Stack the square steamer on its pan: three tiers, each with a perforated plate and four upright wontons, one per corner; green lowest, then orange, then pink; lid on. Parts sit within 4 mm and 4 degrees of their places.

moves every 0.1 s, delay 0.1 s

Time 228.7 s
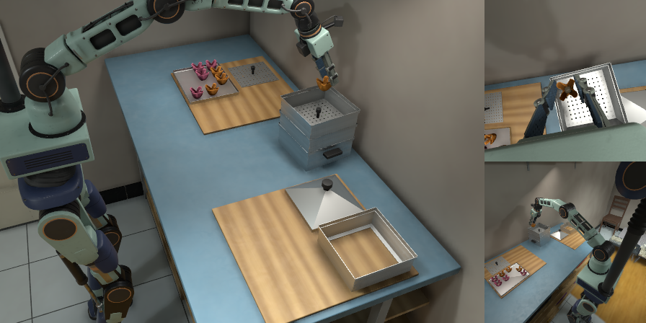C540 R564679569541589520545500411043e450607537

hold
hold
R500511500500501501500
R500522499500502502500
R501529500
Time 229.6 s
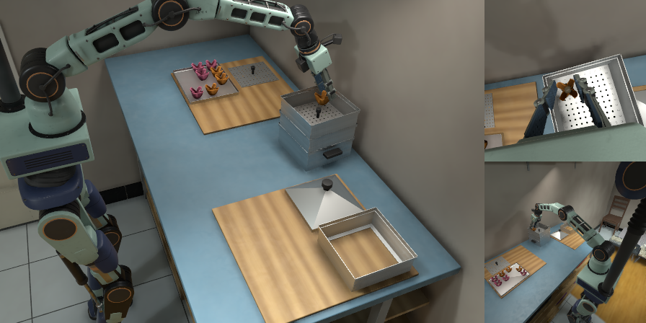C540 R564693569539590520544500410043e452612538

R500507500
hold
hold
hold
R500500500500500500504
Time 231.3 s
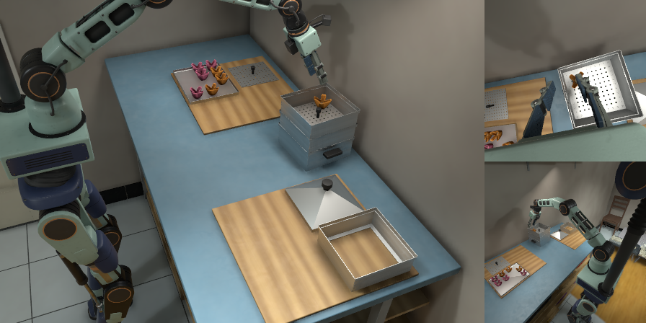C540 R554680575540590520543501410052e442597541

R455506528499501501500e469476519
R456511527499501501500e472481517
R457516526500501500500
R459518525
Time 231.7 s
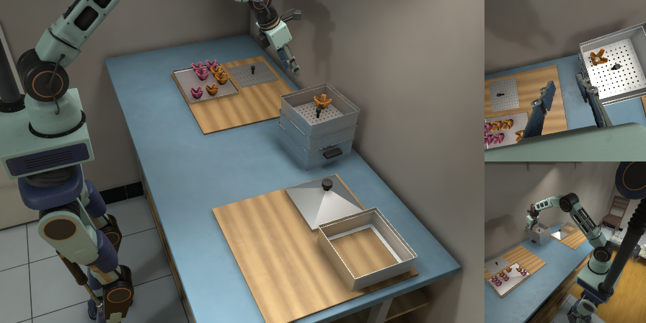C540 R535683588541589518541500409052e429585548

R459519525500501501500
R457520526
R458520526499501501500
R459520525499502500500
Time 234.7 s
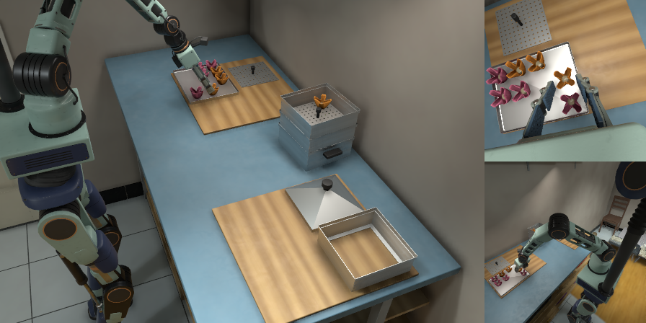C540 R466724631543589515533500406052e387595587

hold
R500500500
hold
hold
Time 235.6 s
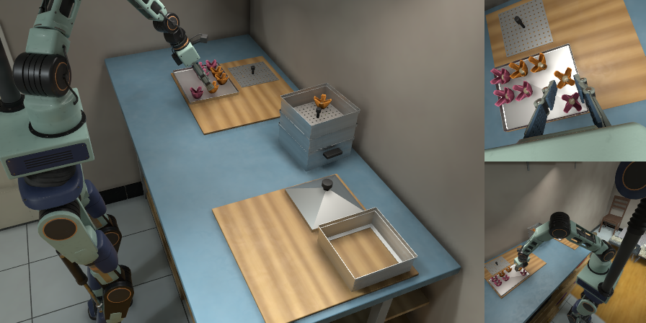C540 R466720631543589515534500406043e386593586

R527468478
R535473472500499500500
R539477470500498500500
R540477468
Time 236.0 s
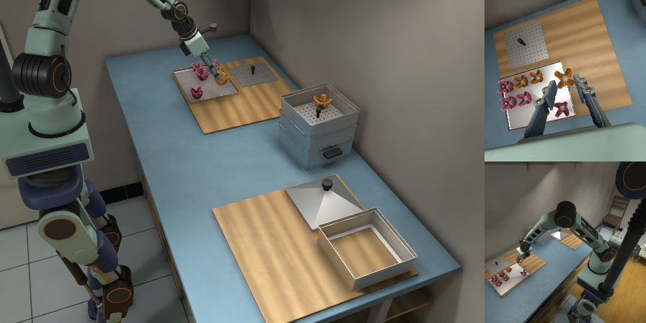C540 R477707622543589516535500406043e393583576

R539477468500499500500
R539477469500499500500
R540477470500499500500
R540477469500498500500
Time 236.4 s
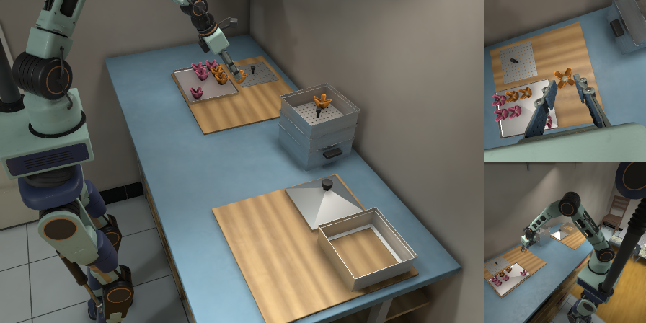C540 R494697608542589517537500407043e405578563

R539477469
R539477468500499500500
R539477469500499500500
R540477469500499500500e518502482
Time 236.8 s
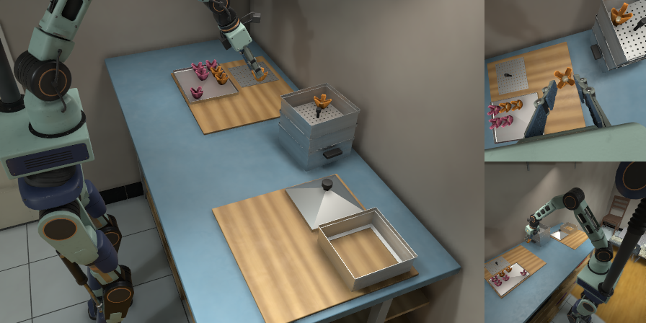C540 R511687594542589518539500408043e414576551

R539478469500498500500e518504484
R540478468e519507483
R540483468500499499500e522510483
R541488467500499499500
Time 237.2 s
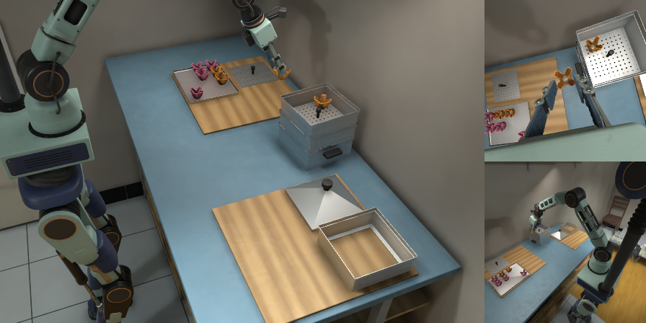C540 R528677580541589519541501409043e422577543

R543493466
R543498466500498500500
R543500466
R544501464500499499500
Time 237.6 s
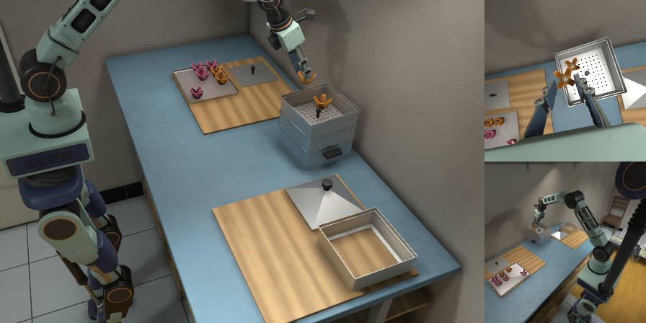C540 R546673565540590519543500410043e434585536

R542505467501499499500
R538508470501499499500
R527512479
R515512489
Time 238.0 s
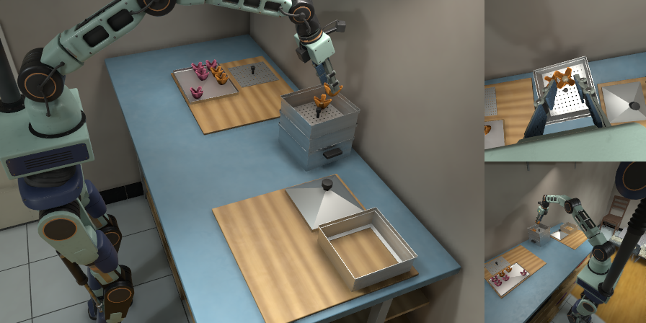C540 R563676551539590521545501411043e449601528

R506507497
R502502499500500499500
R500500500
hold
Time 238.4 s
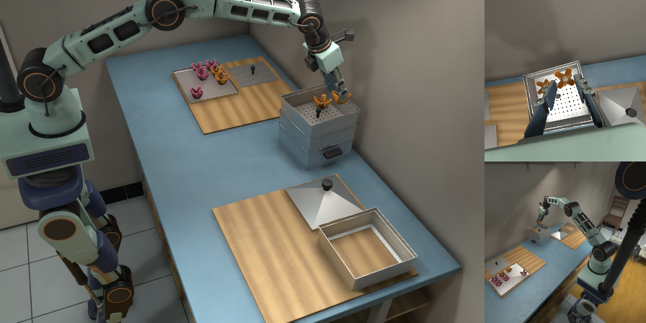C540 R567679547540589521545501411043e452607526

hold
hold
R500511501499500501500
R500521501498500501500
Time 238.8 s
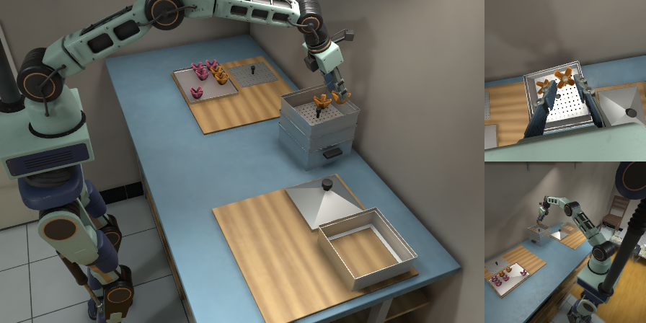C540 R567679548540589521545501411043e452606526

R500528501
R500528500
R500525500
R501518500
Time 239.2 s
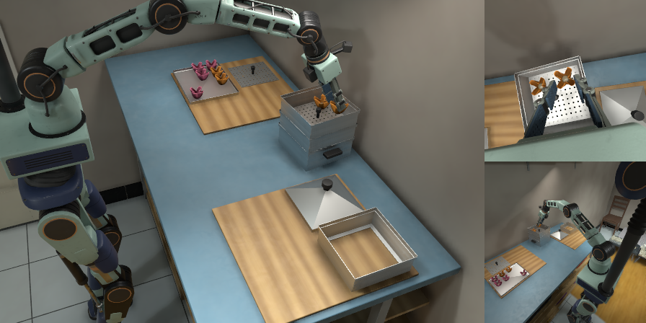C540 R567690548539590519545500411043e453610527

R500511500
R500507499
hold
R500501500
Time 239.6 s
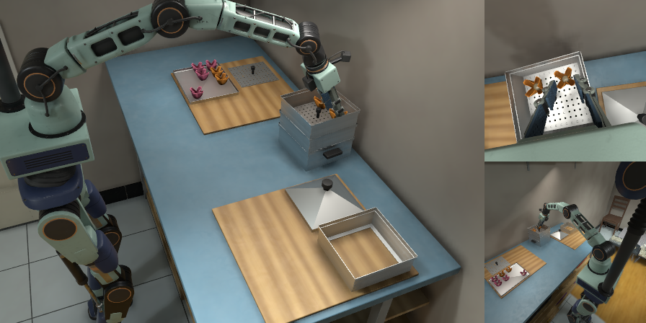C540 R567695548539590519545500411043e454612527

hold
hold
R500500500500501500504
hold
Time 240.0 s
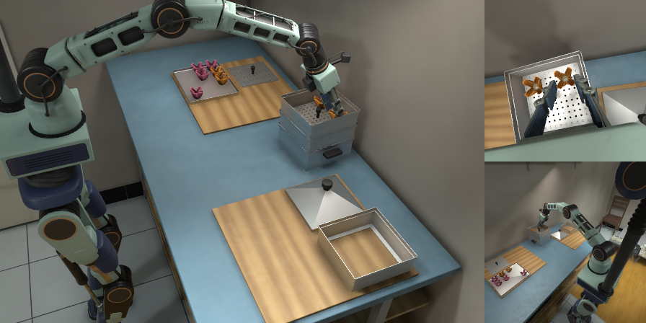C540 R567696548539590519545500411043e454612527

hold
hold
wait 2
R500492500
R500482500
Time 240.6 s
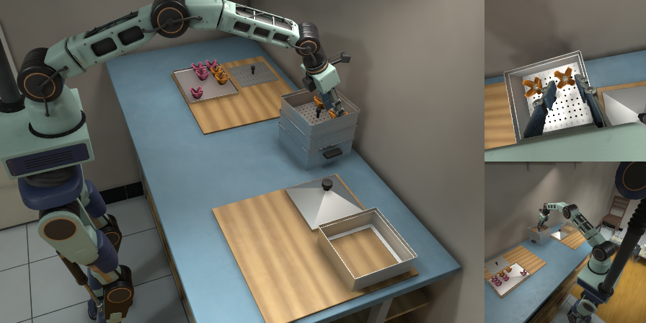C540 R567696548540590519544500410047e454612527

R499470501
R496465504
R487469514499500502500
R476480525499500503500
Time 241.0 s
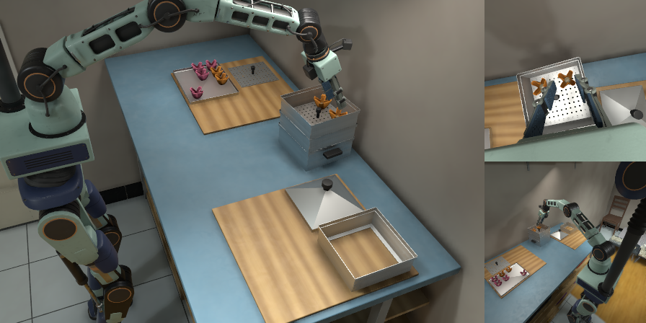C540 R567684549540590519544500410047e452607527

R468491536499501503500
R464497539498501503500
R462500541498501503500
R462500542498501504500
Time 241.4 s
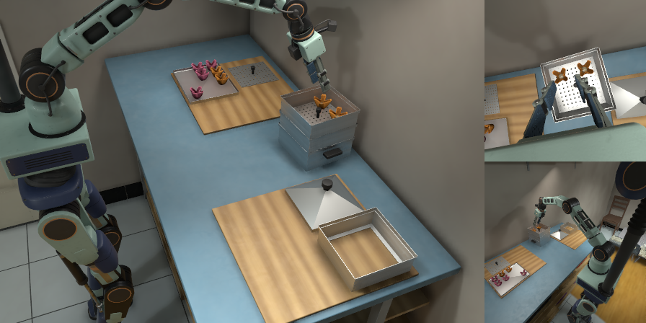C540 R554679562536592517543500410047e444596535

R461501542499501504500e478486526
R463504540499501504500
R463510540498501504500
R464516539498500504500
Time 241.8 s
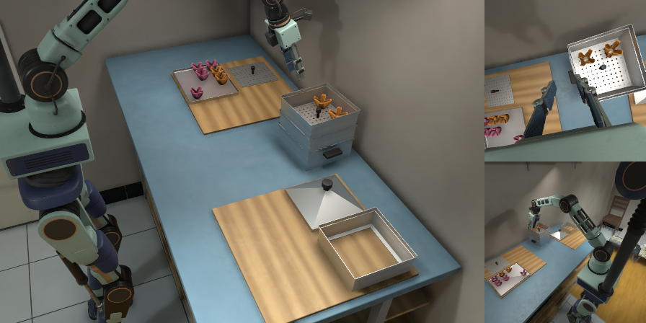C540 R538679581532593515542500409047e434589546

R465519538499500503500
R464520539499501503500
R465520538498501503500
R465522538498501504500
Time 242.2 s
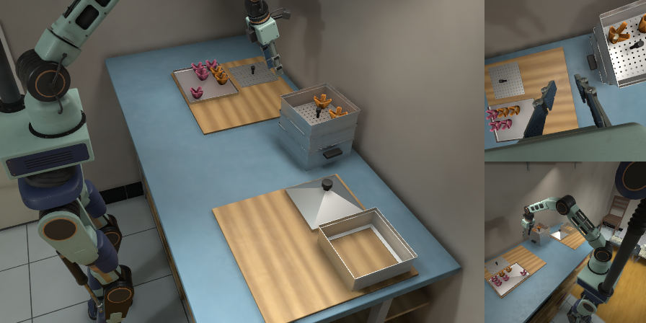C540 R523687598528595512541500409047e427589556

R466521537499501503500
R465520538499501503500
R465520538499501503500
R465521538499501503500
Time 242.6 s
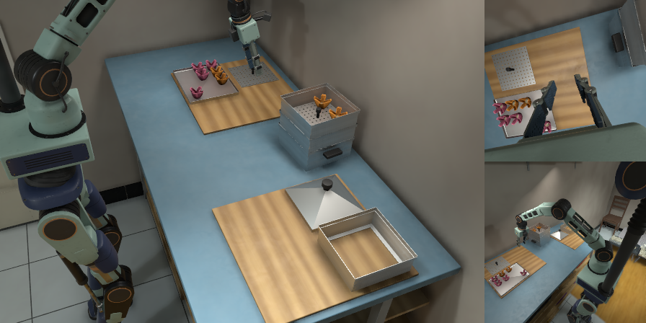C540 R507696615524597510539499408047e422592566

R465521538499500504500
R465520537499500503500
R465520538499501503500
R466520538499501503500
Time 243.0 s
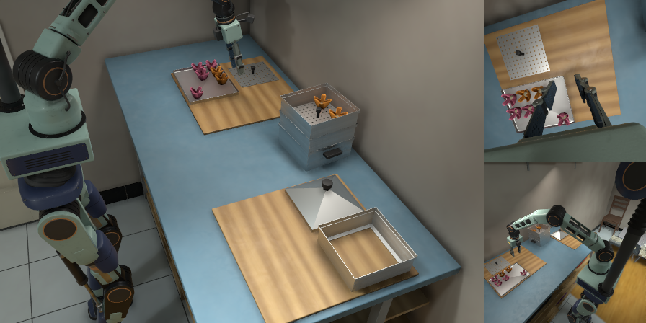C540 R492705631519598508538499408047e417598576

R467522536499501503500
R470523532499501503500
R479521522
R489517512
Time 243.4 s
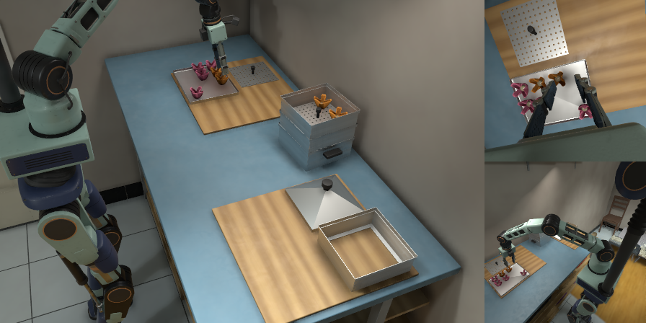C540 R478715647515599505537499407047e412608585

R497509504
hold
hold
hold
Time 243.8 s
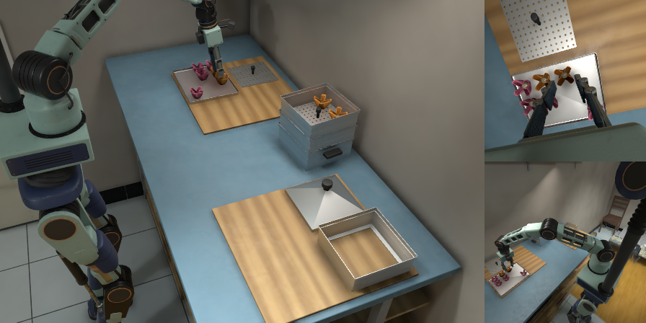C540 R475719650515599505537499407047e412612587

hold
R500504500501501501500
R499508500
R499511500
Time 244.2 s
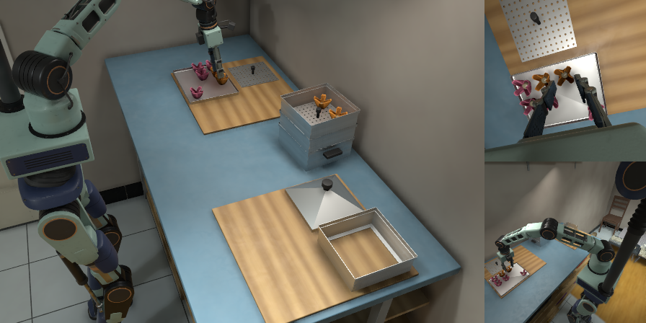C540 R475720650514599506536500407047e412612587

R499510501
R500507500
R500505500
hold
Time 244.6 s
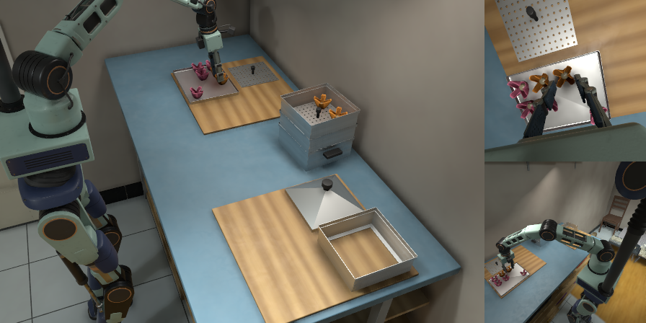C540 R475724650514599506536500407047e413614588

hold
R501500500500500500494
hold
R500500500
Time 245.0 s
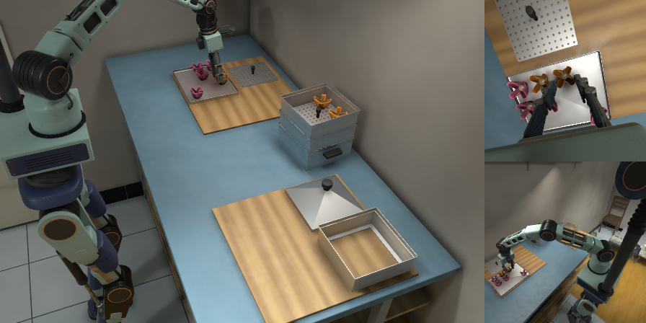C540 R475725650514599506536501407044e413614588

hold
hold
hold
R500492500
R501483499
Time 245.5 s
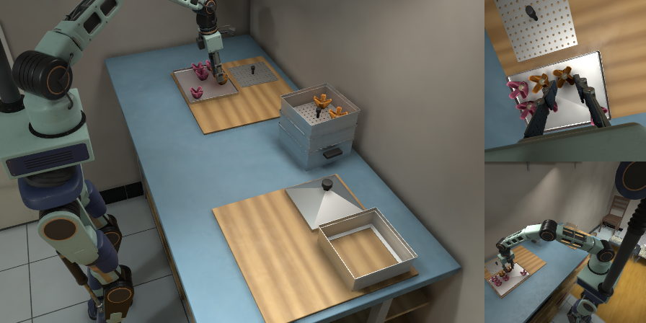C540 R475724650514599506536500407043e413614588

R504472494
R508465488e496477490
R517467476500499500500
R524474466
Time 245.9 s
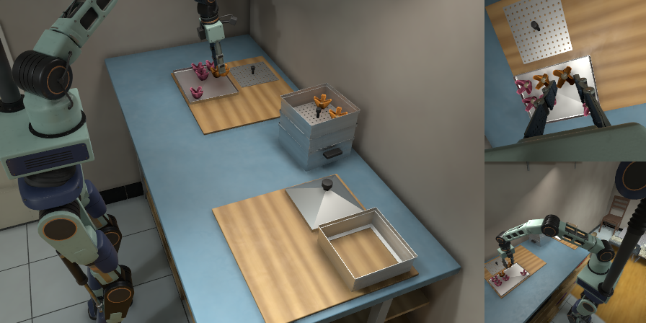C540 R477712647514599506536501407043e412607585

R529479459500499500500
R529480459500499500500
R528480460499498500500
R528480461
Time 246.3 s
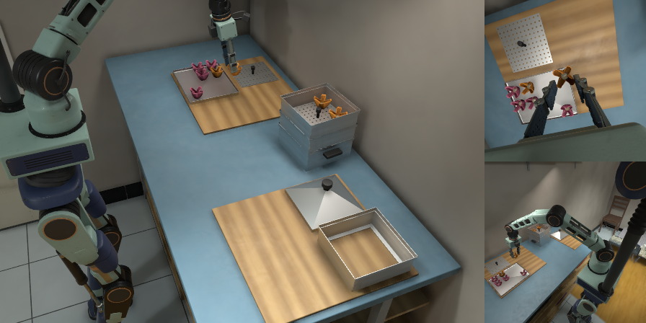C540 R490702629514599507538501407043e416597575

R529480459499499500500
R529480460
R529480460500499500500
R529480460
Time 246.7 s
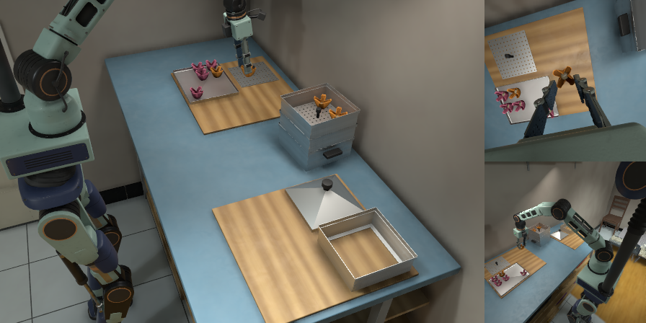C540 R502693612514599507540501408043e421591566

R528480459499499500500
R528480460499498500500
R529480460
R529480460500499500500
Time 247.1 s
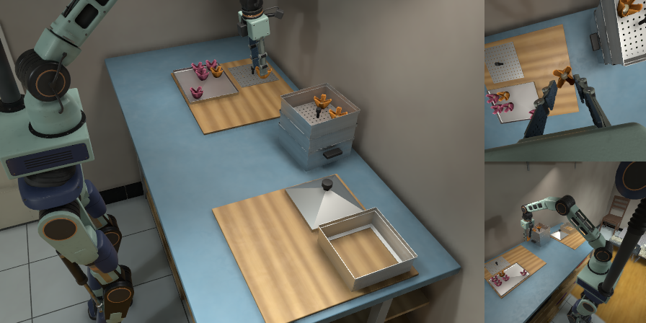C540 R514684594514599507542500409043e427588556

R529480460
R529481459499499500500
R530485458499498500500
R530491459
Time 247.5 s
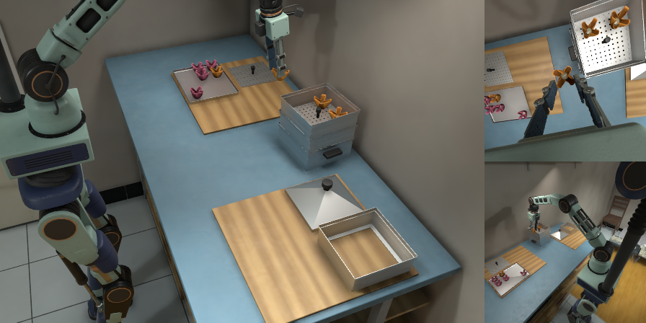C540 R525677578513599507543500410043e433589547

R529500459500499499500
R526507463500499499500
R518512474
R510513488
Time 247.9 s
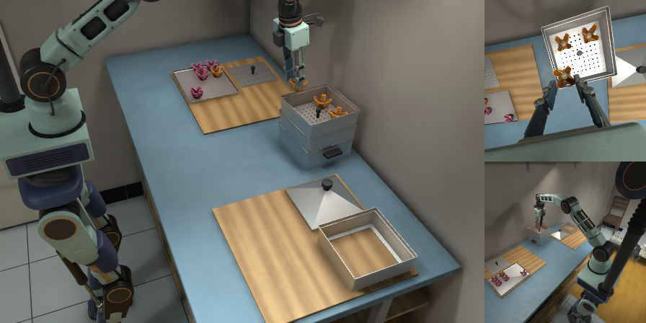C540 R538677559513599507545500411043e442595539

R504508496
hold
hold
hold
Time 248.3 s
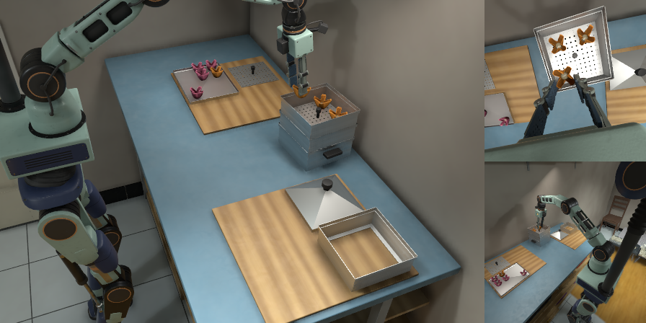C540 R540679557514599507545500411043e444597537

hold
R500511501500501501500
R500521501
R500528500500501501500
R500528500e504509506
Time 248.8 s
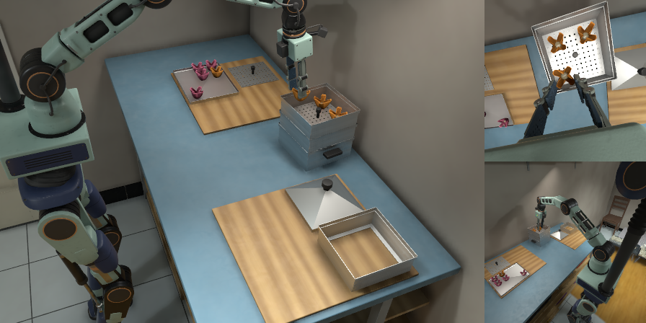C540 R540684557513599507544500410043e445599538

R500524500
R500518501
R500512500
R500506500
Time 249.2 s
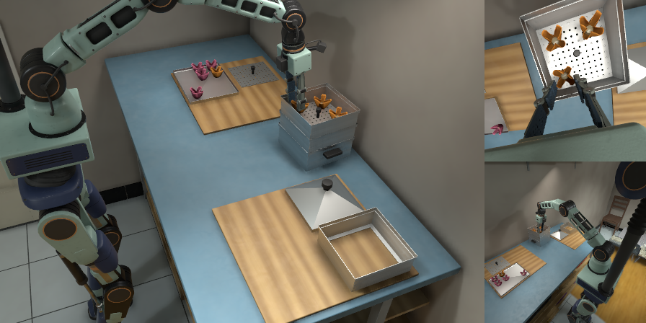C540 R540694557512599507544501410043e446602539

R500503500
hold
hold
R500500500500500500504
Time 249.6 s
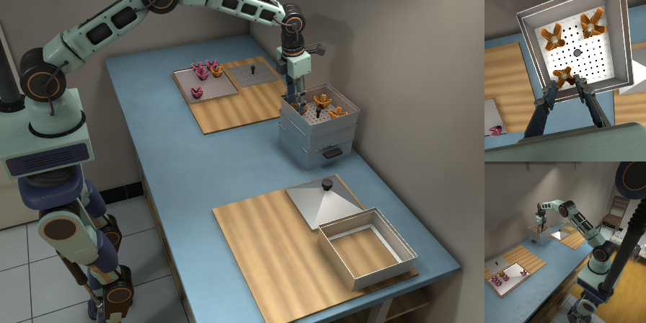C540 R540696557513599507544501410043e447603539

hold
hold
R500500500
hold
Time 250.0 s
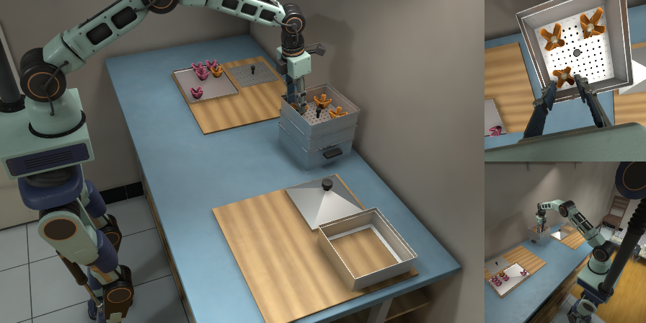C540 R540696557513599507544501410047e447603539

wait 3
R500493500
R500484500
R499472500
R498466503
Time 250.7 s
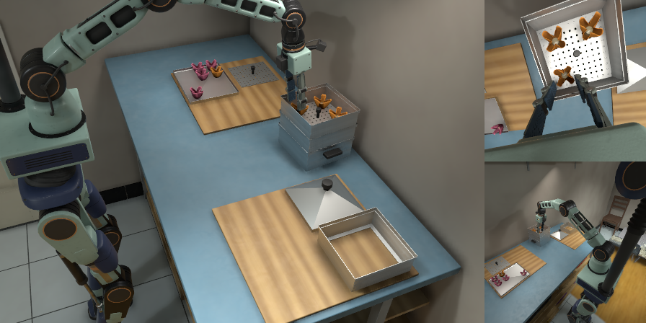C540 R540691557513599507544501410047e446602539

R492470512500501500500
R485478523
R477487534500501499500
R472495541500502499500
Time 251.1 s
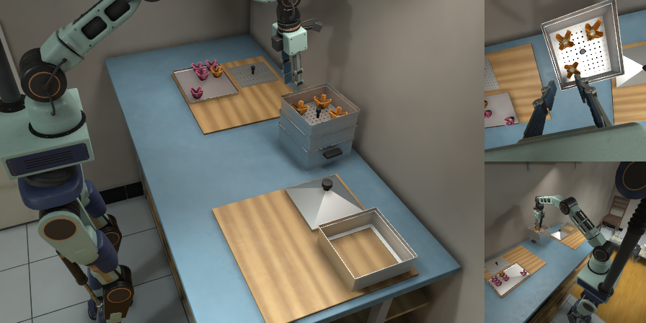C540 R535680564513599507543501410047e442596541

R470502544500502499500
R471507542500502499500
R472512541501502499500
R471516542501502499500
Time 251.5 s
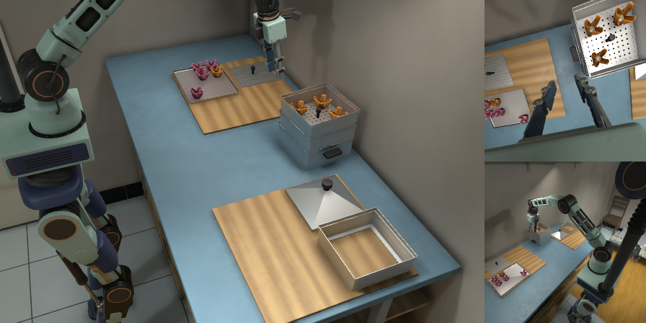C540 R523681583516599507540500408047e432589549

R472517541
R472518541501502499500
R472518541
R472517541501502499500
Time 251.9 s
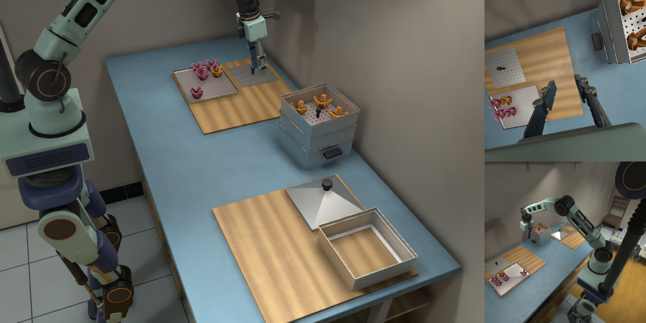C540 R511689601518598507537500407047e425588558

R473517541
R472517541500501499500
R472518541500502499500e483511526
R472517541501502499500
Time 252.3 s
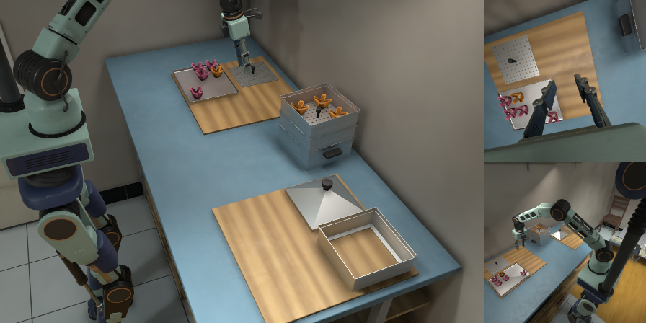C540 R499696619519598507535499406047e419591568

R473517541501502498500
R473517541
R473518541501502499500
R473518541501502499500
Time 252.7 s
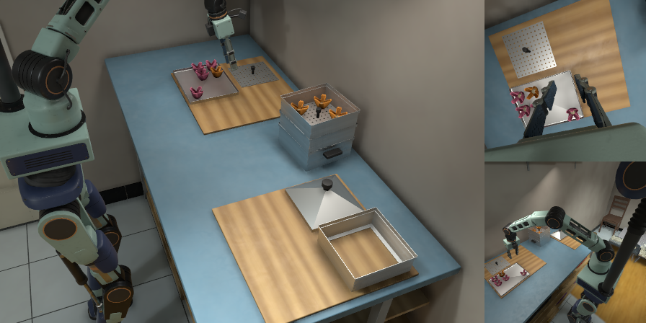C540 R487704637522597507532499405047e412597578

R471518541501502499500
R472517541501502499500
R474519539501501499500
R478520533501501499500
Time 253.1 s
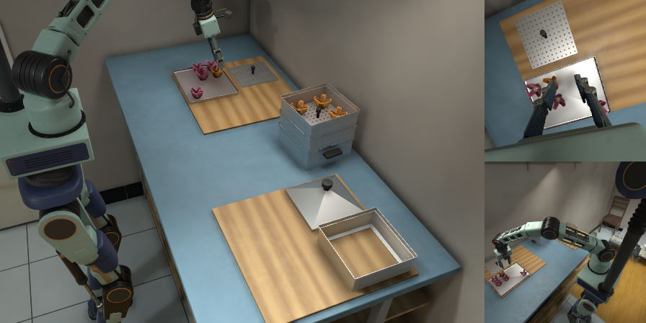C540 R475712656523597507529500404047e406607588

R485519523501501499500
R493515512
R498508504
hold
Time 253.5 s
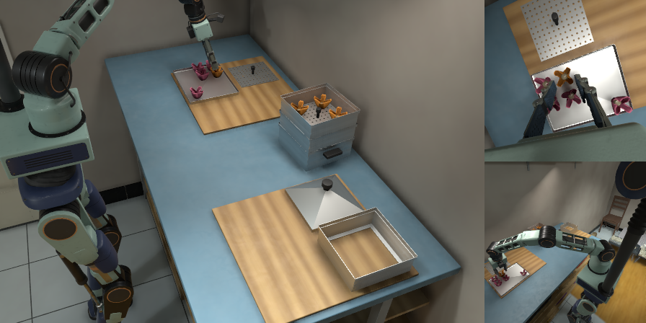C540 R469719664525597507528499404047e403617594

hold
hold
hold
R500503501500501500500
R499507502500501499500
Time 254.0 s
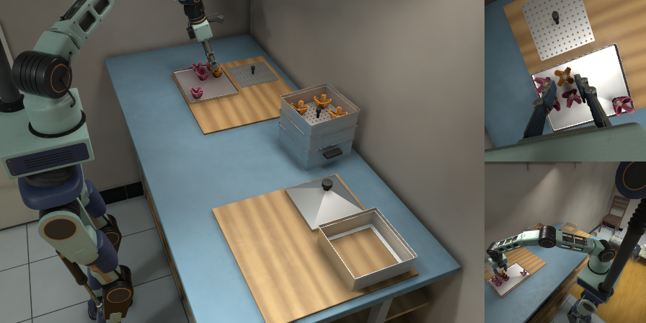C540 R469719664525597507528500404047e403617594

R499510501
R500510500
R500508500
R500505500
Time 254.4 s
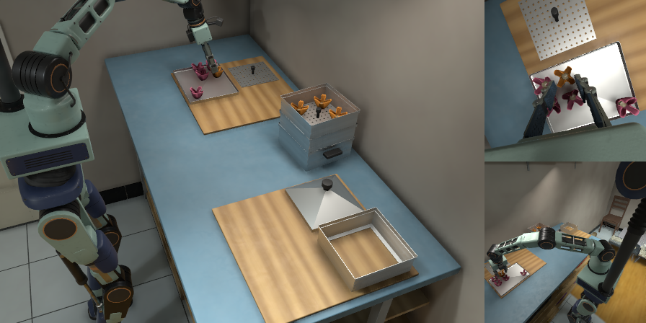C540 R469722665526596507528500404047e403620595

hold
hold
R500500500500501500494
hold
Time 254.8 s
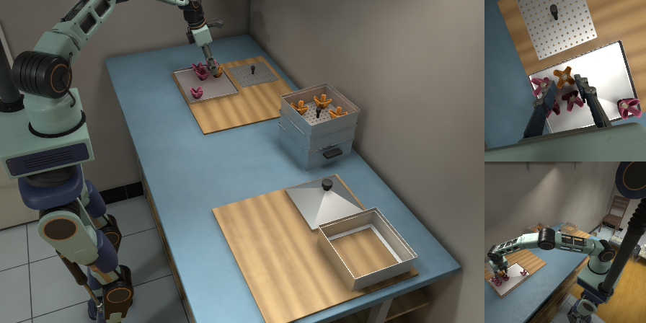C540 R469724665526596507528500404047e403620595

hold
hold
hold
hold
R500493500
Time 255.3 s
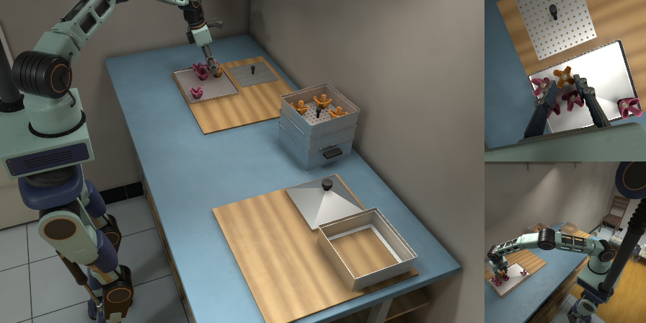C540 R469724665526596507527500404043e403621595

R501483500
R503471495500499500500
R507465488
R516468476499499500500
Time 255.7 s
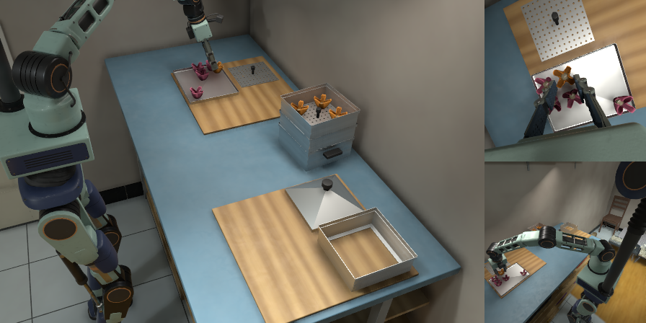C540 R470717664526596507527500404043e402616594

R523475464499498500500
R526481459500498501500
R527482459500499501500
R527483458499498500500
